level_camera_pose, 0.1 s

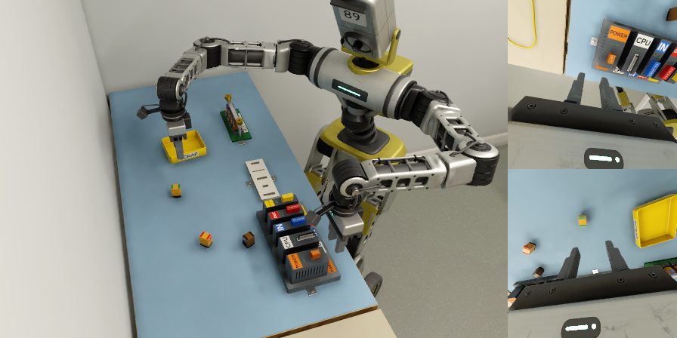R -222 861 1016, 0 100 0, -29 0 96, 48. L 195 846 660, 0 100 0, -30 0 95, 29. Base. Camera 1883, 0 68 73, 100 0 0
R444715504500600500471500596048 L549711415500600500470500595029 B500500500

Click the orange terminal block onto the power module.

done
